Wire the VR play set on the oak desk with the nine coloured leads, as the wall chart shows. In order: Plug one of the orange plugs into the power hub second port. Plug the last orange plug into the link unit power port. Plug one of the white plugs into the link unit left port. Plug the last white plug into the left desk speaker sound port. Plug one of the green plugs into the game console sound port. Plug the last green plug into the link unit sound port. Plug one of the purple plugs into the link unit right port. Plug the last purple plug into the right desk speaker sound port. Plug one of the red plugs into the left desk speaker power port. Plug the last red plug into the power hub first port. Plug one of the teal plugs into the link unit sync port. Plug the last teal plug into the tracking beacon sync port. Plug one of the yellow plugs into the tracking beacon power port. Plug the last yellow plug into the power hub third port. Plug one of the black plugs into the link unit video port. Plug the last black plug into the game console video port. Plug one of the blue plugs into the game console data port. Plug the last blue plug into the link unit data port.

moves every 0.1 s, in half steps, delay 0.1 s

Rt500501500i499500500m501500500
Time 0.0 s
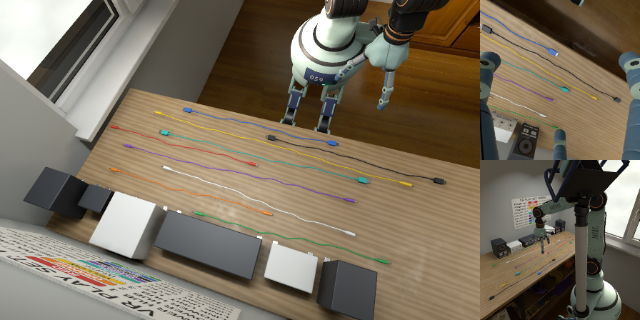C566 R583642371499600499595500470142t500418647i571541647m429541647e579551454

R499500490500506500500t500512500i490494500m510494500
R497502474501514498500
R494504464503528495500t500510499i491495499m509495499
R492504465502542493500t500507499i491495499m509495499
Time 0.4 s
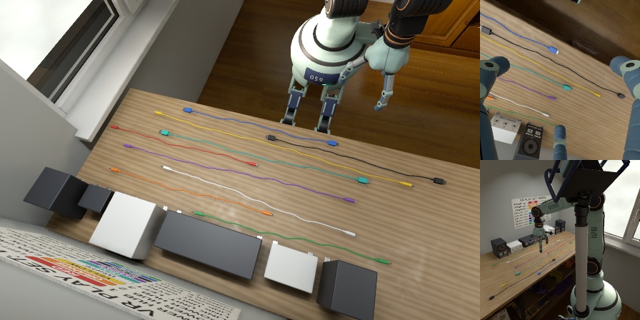C566 R582642367501600500591499460123t500430647i560535647m440535647e579552449

R491504463504554491500t500506500i490495500m510495500
R493504460504560491500t500505500i490494500m510494500
R492504459505562490500t500506500i489494500m511494500
R492504459507562488500t500507500i490494500m510494500
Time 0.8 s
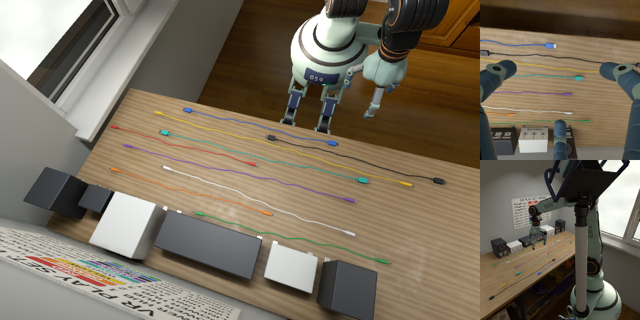C566 R581643359509600501565495425100t500438646i548528647m452528647e579554440

R492504459507562488500t500508500i490494500m510494500
R492504457507564490500t500509500i490494500m510494500
R492504457509564489500t500509500i490494500m510494500
R492506457509562487500t500509500i490494500m510494500
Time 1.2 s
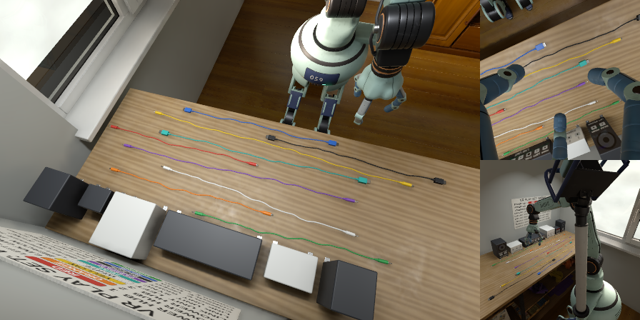C566 R579643349518598501523497403074t500449646i536521647m464521647e577557431

R492506457511562487500t500511500i490494500m510494500
R492504459511560487500t500512500i489494500m510494500
R492504457513562486500t500512500i489494500m511494500
R492504457515562485500t500512500i489494500m511494500
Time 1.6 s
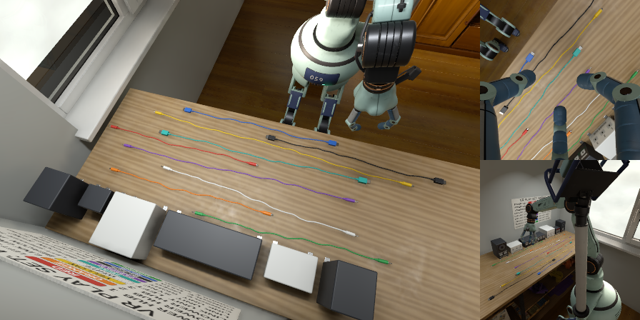C566 R578644340528596499477506403046t500463647i524514647m476514647e574561423

R492506457515560485500t500512500i491494500m510494500
R491506455516560485500t500512500i495497500m505497500
R489506455516560485500t500512500i497498500m503498500
R491506455518560482500t500503498i493496497m506496497
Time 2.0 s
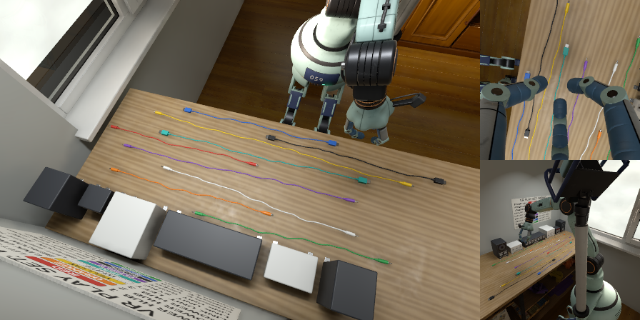C566 R576645330538592495438522425023t500478647i516509647m484509647e571567415

R492504457518558482500t500511494i482490490m518490490
R491504455520558482500t500504499i495497498m505497498
R491506453521558479500t500511496i490495494m510494494
R491506453523556479500t500515494i484492489m516492489
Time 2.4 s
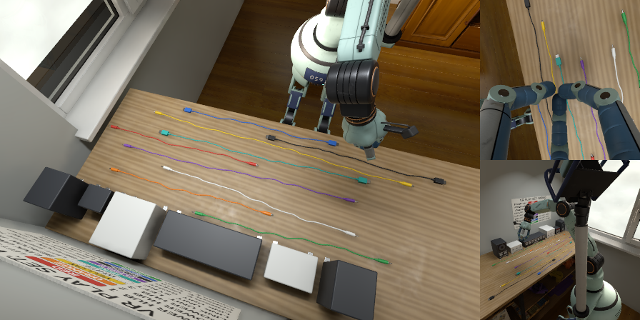C566 R574646320548587490417541462003t500486643i507503643m493503643e567573408

R491506453523556479500t500496502i504503502m496503502
R491506455525554478500t500493505i509507505m491507505
R492508457525550478500i509506505
R491508461523546479500
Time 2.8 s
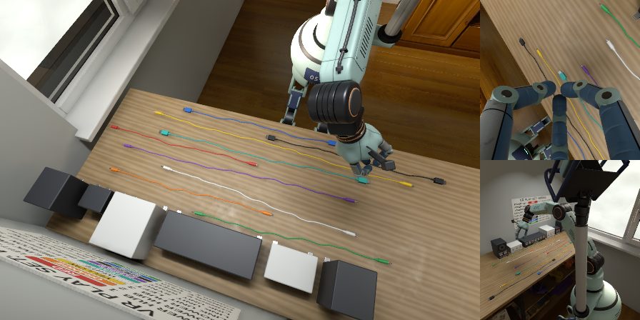C566 R573647310557581485419558506014t500484646i512507646m488507646e563581400

R491512463515532485500
R493518462506518492500
R496516472501508496500
R499506488
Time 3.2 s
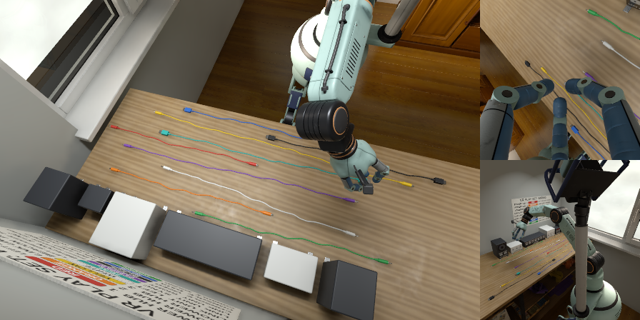C566 R571650302560578482426563523018t500483647i515508647m486508646e561587395

R499500498
hold
hold
R500506500
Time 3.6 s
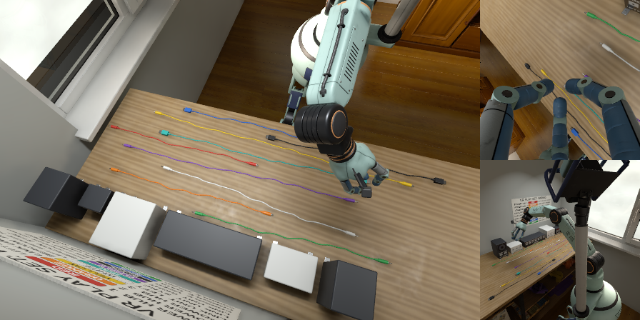C566 R571650302560578481426563523018t500483647i515508647m486508646e561588395

R500516500e500516500
R500530500e500534500
R501540502502500499500e500544500
R501548502e500544500
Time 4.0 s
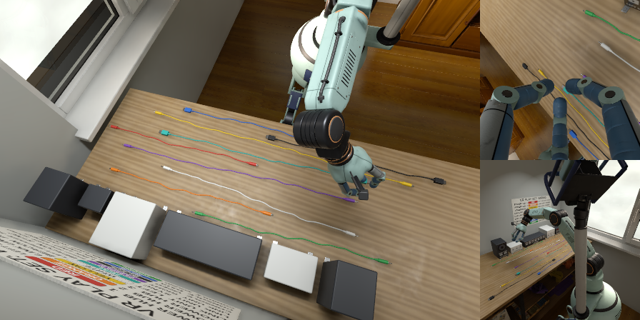C566 R571657302560578481426563523018t500483647i515508647m485508646e560594395

R500548500e500542500
R499546498e500542500
R499534498e500536500
R500534500e501534502
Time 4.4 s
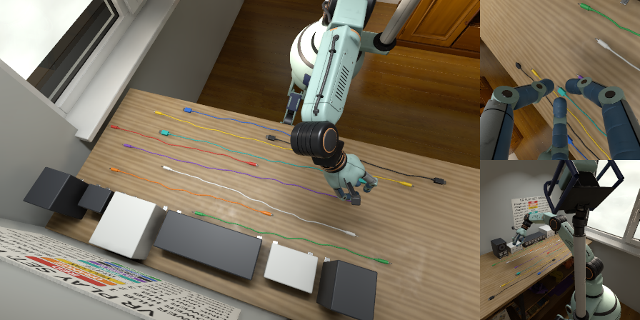C566 R571666302560578482426563523018t500483647i515508647m485508646e560603395

R500536500e501534502
R500538500e500536500
R499538498e500536500
R499536498e500534500
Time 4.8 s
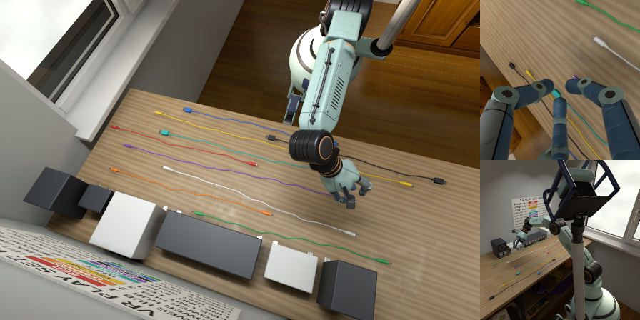C566 R571674302560578482426563523018t500483647i515508647m485508646e560610394

R500536500e500534500
R500536500e501534502
R500538500e500534500
R500532500e501530502
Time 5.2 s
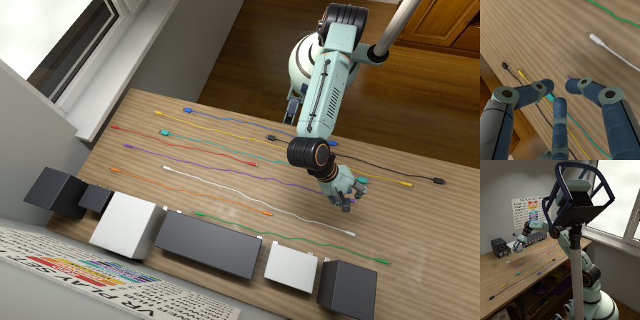C566 R571682302560578482426563523018t500483647i515508647m485508646e560618394

R500520500e501526504
Re501516504
hold
R500498500
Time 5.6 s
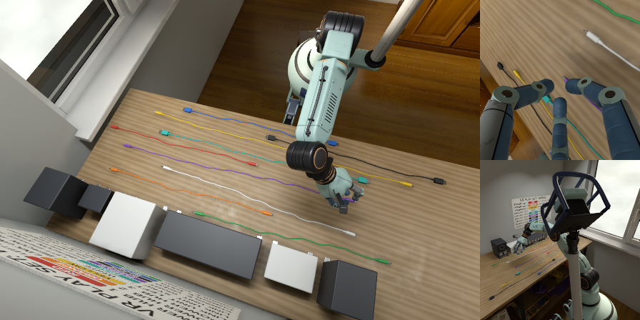C566 R571685302560578481426563523018t500483647i515508647m485508646e560621395

R500502500500500500500
hold
hold
B501497500
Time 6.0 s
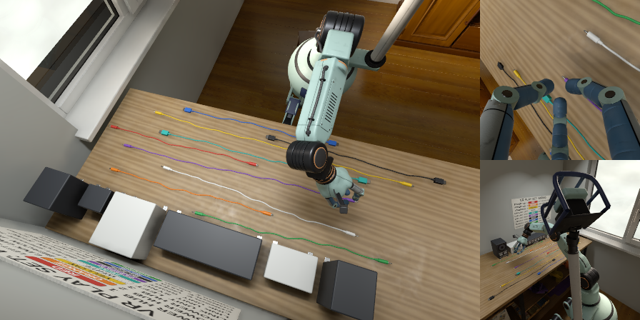C566 R571685302560578481426563523018t500483647i515508647m485508646e560621395

B502493500
B504489500
B506485500
B507480500
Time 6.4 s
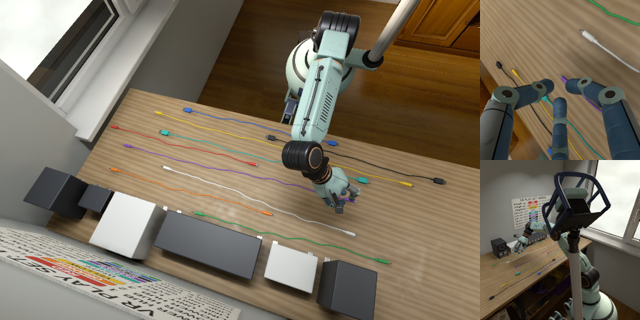C566 R567685302560578481426563523018t500483647i515508647m485508646e556621394

B509476500
B510473500
B511470500
B511468500
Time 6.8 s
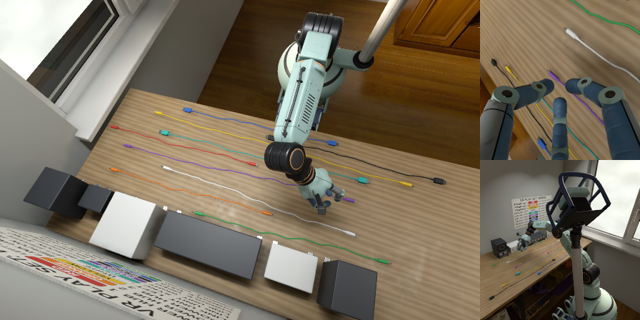C566 R555685301560578481426563523018t500483647i515508647m485508646e544621394

B512465500
B513463500
B514463500
B514463500
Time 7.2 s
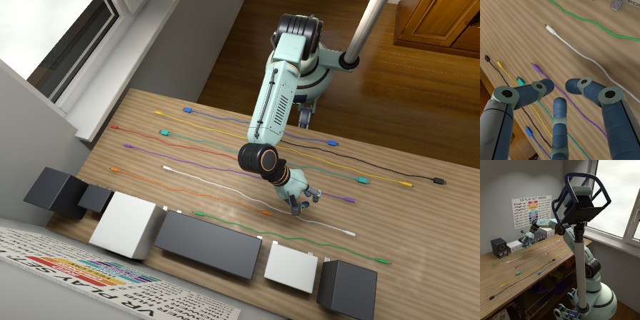C566 R538685301560578481426563523018t500483647i515508647m485508646e527621393

B514462500
B513462500
B513463500
B513465500
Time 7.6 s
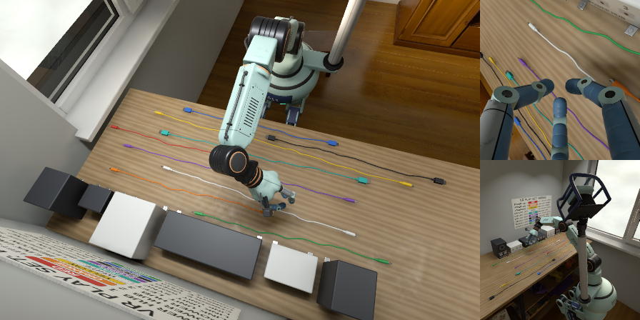C566 R520685300560578481426563523018t500483647i515508647m485508646e510621393

B512468500
B511471500
R502500501 B510473500
B508476501
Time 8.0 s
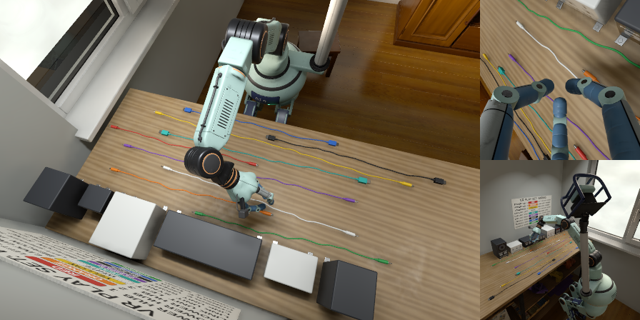C566 R507685299560578481426563523018t500483647i515508647m485508646e496621392

B507480501
B506484500
B504488499
B503492500
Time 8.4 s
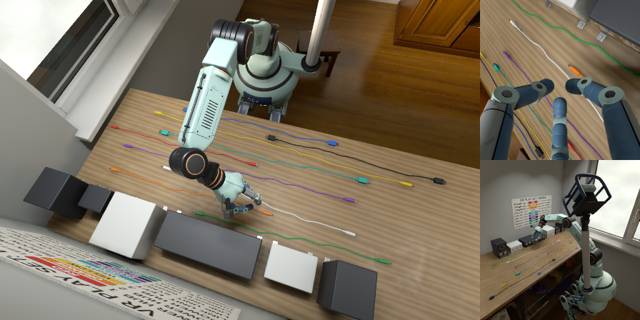C566 R499685299560577482426563523018t500483647i515508647m485508646e488621392

hold
hold
hold
hold
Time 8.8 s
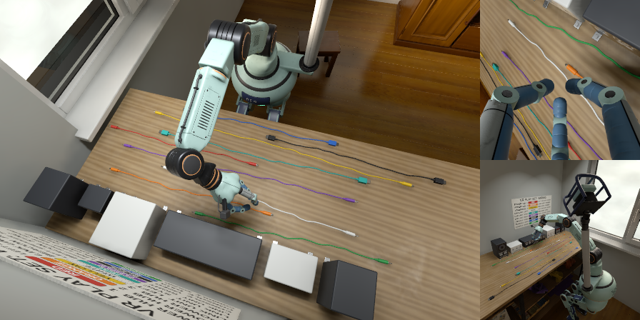C566 R498685299560578482426563523018t500483647i515508647m485508646e487621392

hold
R501526502
R499552504
R499572504
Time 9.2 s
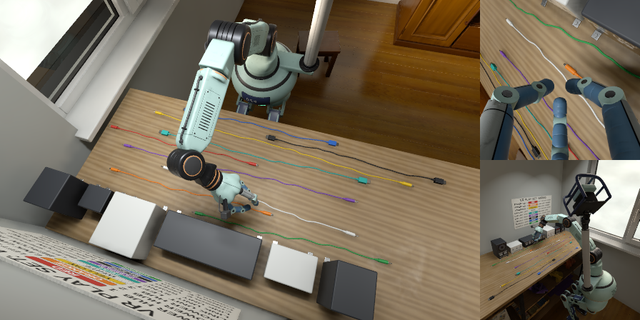C566 R498691299560578482426563523018t500483647i515508647m485508646e487622391

R499578504
R499574504
R499558504
R499532502
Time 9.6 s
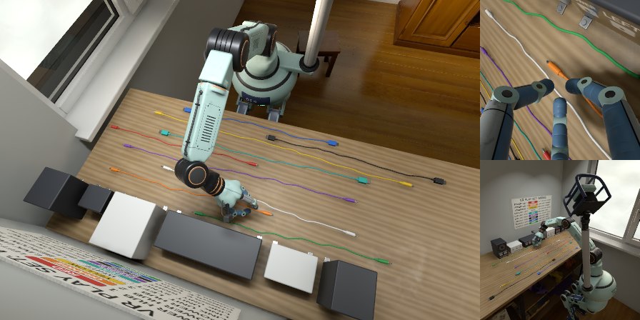C566 R498705300561577482426563523018t500483647i515508647m485508646e486626388

hold
hold
hold
hold
R514500498
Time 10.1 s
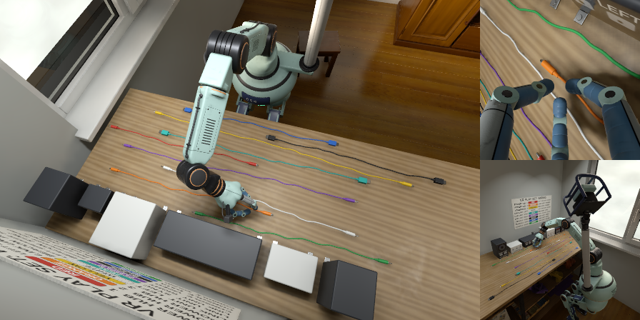C566 R498707300560578482426563523018t500483647i515508647m485508646e486626388

R526502495
R535506492501498502500
R537510491
R537514491498498501500
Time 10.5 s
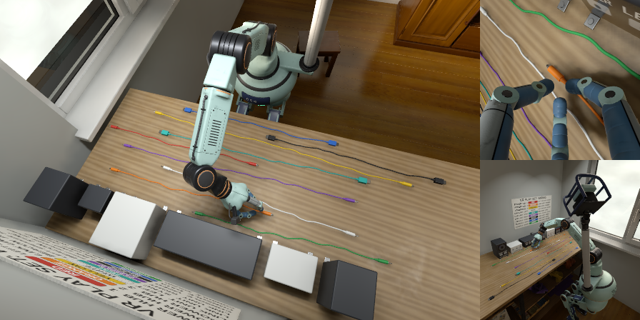C566 R504708299560578482425562523018t500483647i515508647m485508646e489626387

R531518493
R521522494500500500500
R513522496
R506518498
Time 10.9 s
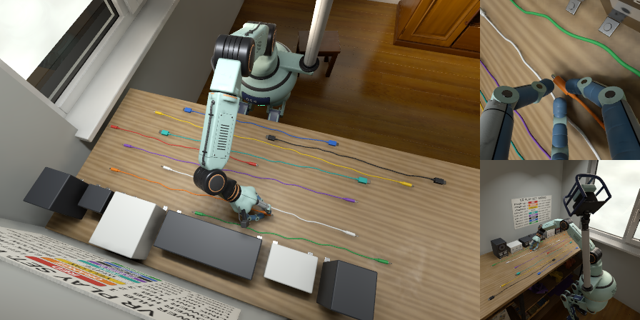C566 R510712297560578482425563522018t500483647i515508647m485508646e491628386

R502514499
R500508500
hold
Ri500502501
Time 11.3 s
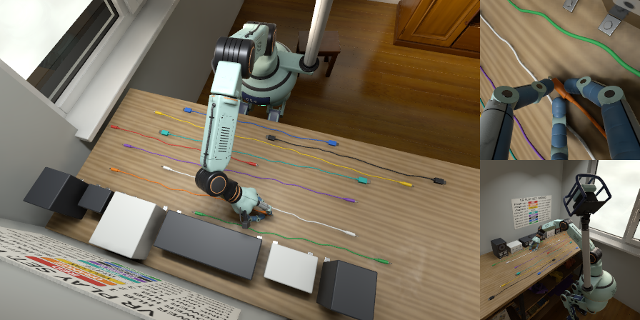C566 R510714297560578482425563522016t500483647i514506646m486507646e491629385

Ri500503501
Rt500501500
Rt500505498i495499498m505499498
Rt500510495i488495494m511495494
Rt500518491i478489486m521489487
Rt500523485i470485475m530484476
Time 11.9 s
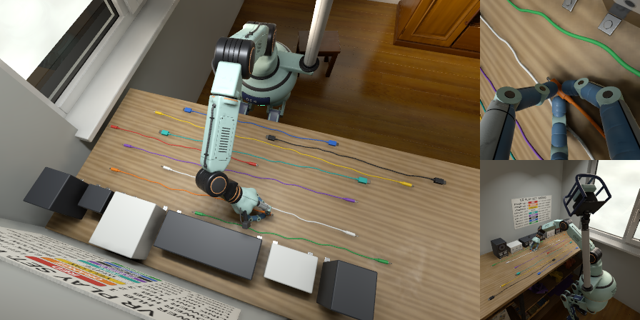C566 R510714297560578482425563522004t500492643i510503644m489504644e491629385

Rt500520486i469485473m531485474
Ri470486474m530486475
R500498500
R500494500t500516489
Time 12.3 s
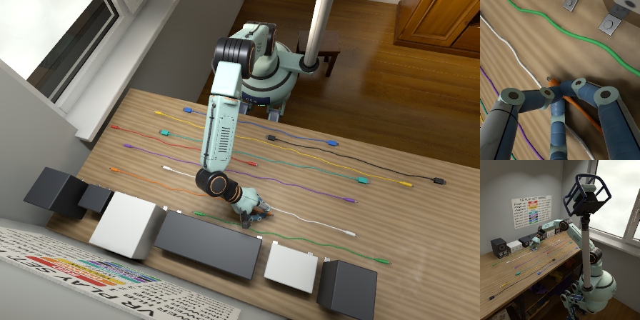C566 R510714298560578482425563522000t500496640i510502644m490502644e491629385

R500492500
R500490500
R500488500
R500484500
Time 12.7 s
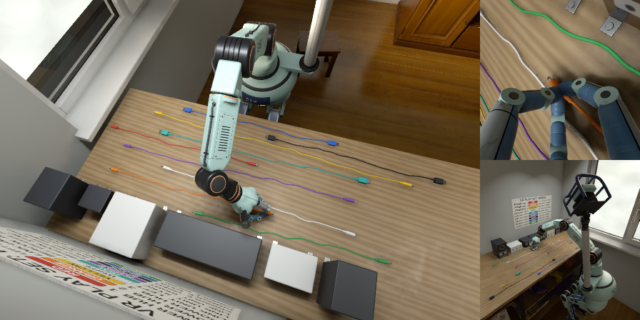C566 R510712298560578482425563522000t500496640i510502644m490502644e491628386

R500480500
R500478500
R500478500
R500478500
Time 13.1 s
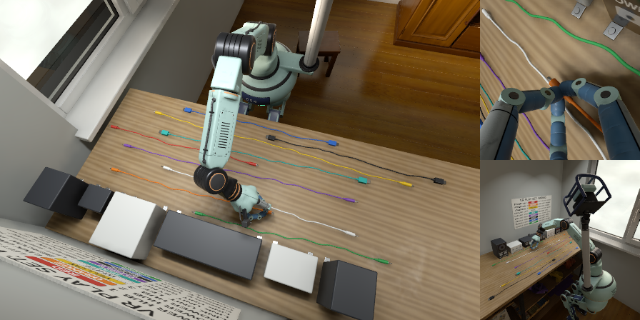C566 R510707298560578482425563522000t500496640i510502644m490502644e491626387

R500486500
hold
hold
R506494507499506496500
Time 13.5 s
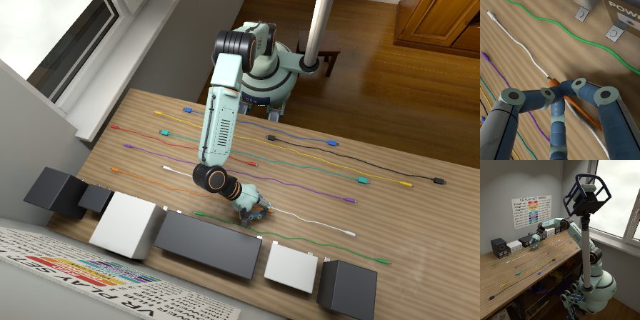C566 R510706298560578482425563522000t500496640i510502644m490502644e491625387

R512486511496514493500
R516482512493524490500
R519486509492532488500
R524488505490538486500
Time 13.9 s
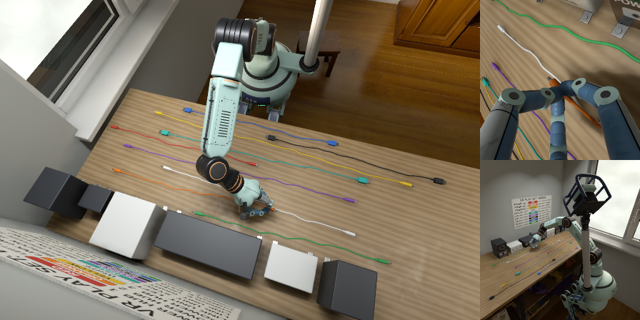C566 R513702299562572469434569531000t500496640i510502644m490502644e493617394

R530490502490544488500
R531492499491546492500
R534494496494546493500
R537496491495546497500
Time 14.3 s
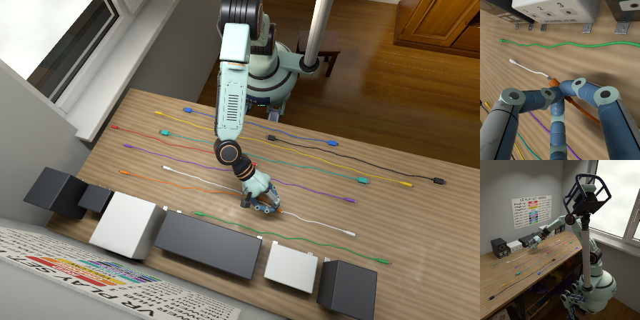C566 R520700298552565445453576545000t500497640i510502644m490502643e498608402

R538498487498546501500
R537500485501546502500
R536502481503546503500
R536504479507544502500
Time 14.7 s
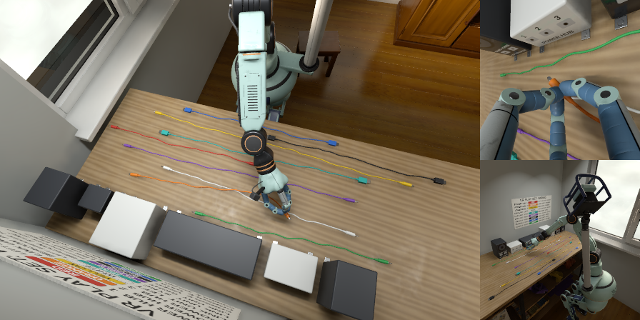C566 R527700295530565431470576558000t500497640i510502644m490502643e505604405

R533504478511542501500
R529506479509538502500
R523504479505534503500
R519502478502532501500
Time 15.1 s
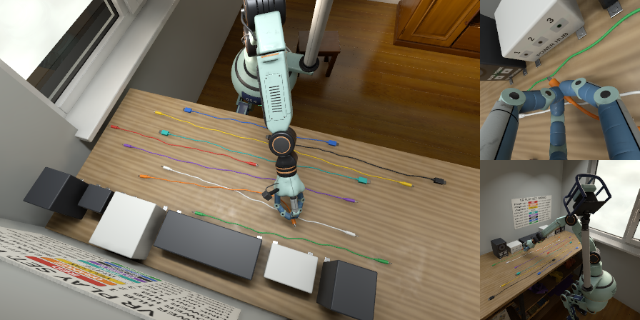C566 R533702290509570429488571569000t500497640i510502644m490502643e512606403

R518504476504534501500
R519510472508540500500
R515510473510540499500
R509510474510536497500
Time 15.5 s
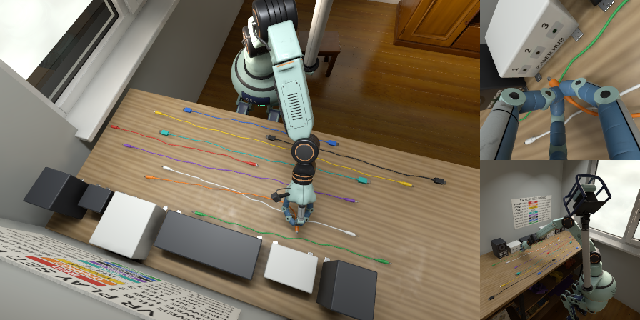C566 R536704285490574433508568573000t500497640i510502644m490502643e519612397

R505510476507528496500
R501512475503518497500
R499510482502510499500
hold
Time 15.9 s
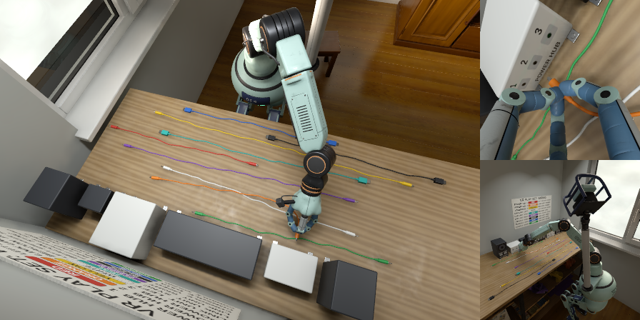C566 R536706280482577438521564574000t500497640i510502644m490502644e522618392

hold
hold
R496496485498502501500
R492494473498504499500
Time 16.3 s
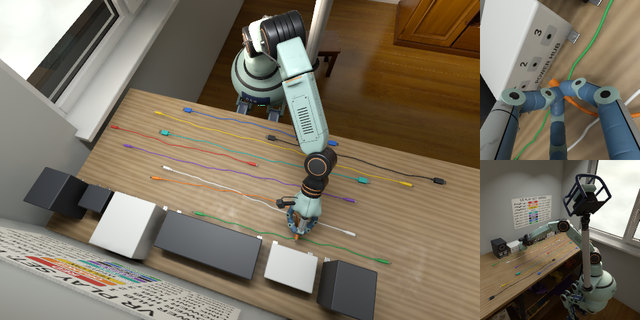C566 R535706279481576438522565573000t500497640i510502644m490502644e522619391

R492496473
R493498481
R494500485
R497500488
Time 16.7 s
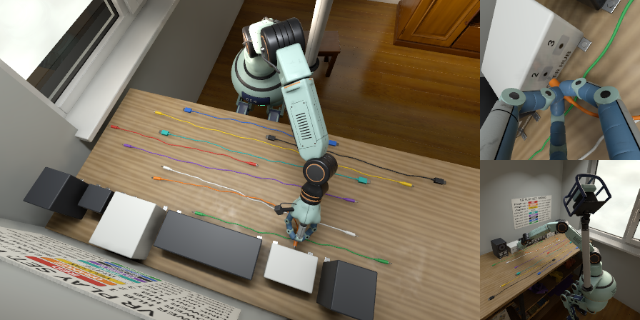C566 R534705274481576438523565573000t500497640i510502644m490502644e522622389

R497498490
R498498492
R498500494
hold
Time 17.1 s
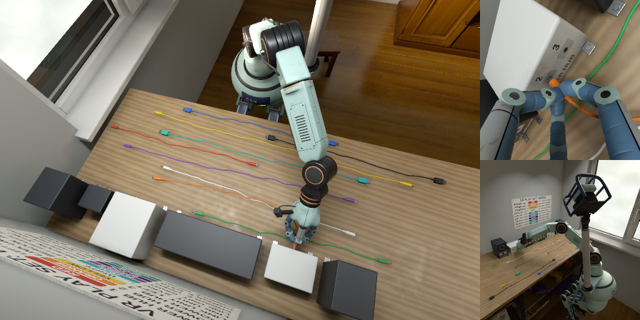C566 R534705273481576438523565573000t500497640i510502644m490502644e522623388

hold
hold
hold
R498500494
R497500490
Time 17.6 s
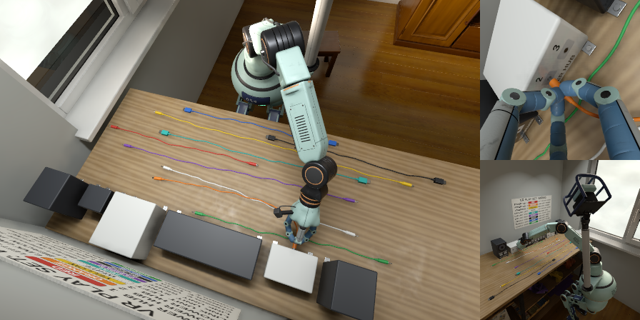C566 R533705273481576438523565573000t500498640i510502644m490502644e522623388

R497500488
R497500488t500513490i470486474
R498500492t500506495i477490483m523490483
R499500498498500501500t500493503i493499496m507499496
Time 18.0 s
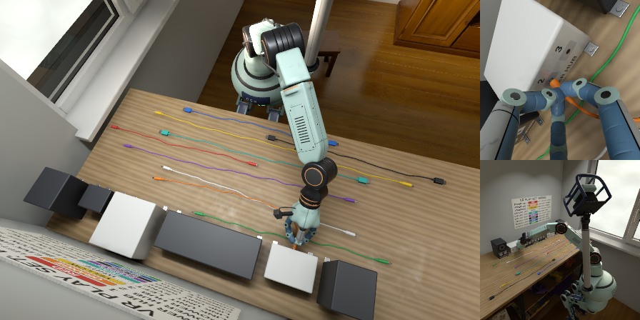C566 R533705272481576438523565573000t500498639i510503644m490503644e522623387

R501500504491500505500t500483507i506506502m495507502
R501502510483500507500t500484507i508508503m492508503
R503506516474500510500t500489504i509508503m491508503
R505508517467500509500i505504502m495503502
